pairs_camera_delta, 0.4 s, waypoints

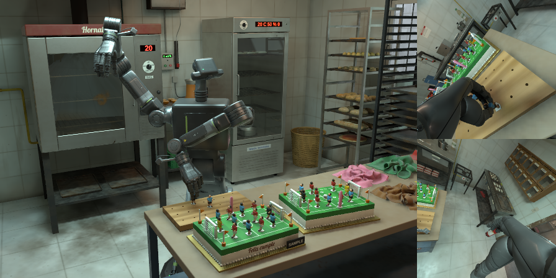R -416 -280 1667, 1 96 27, -12 27 -96, 96, tips 15 -12 123, 21 106 124, 4 106 125, -13 107 122, -28 104 102. L -67 243 1709, 20 92 35, -44 -23 87, 7, tips 15 -35 124, 24 -56 125, 6 -57 125, -10 -40 61, -21 -40 55. Base. Camera 756, -1 -96 -26

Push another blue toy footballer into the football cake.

R: position x=+0 y=+0 z=+0 rotation rx=+0.0 ry=+0.0 rz=+0.1 | L: position x=+1 y=-24 z=-6 grip=-7 thumb thumb_x=+2 thumb_y=-16 thumb_z=-6 index index_x=-2 index_y=+10 index_z=-3 middle middle_x=+0 middle_y=+7 middle_z=-3 ring ring_x=+0 ring_y=+0 ring_z=-3 little little_x=+0 little_y=+0 little_z=-2 | base forward=+0 left=+0 turn_left=+0.0
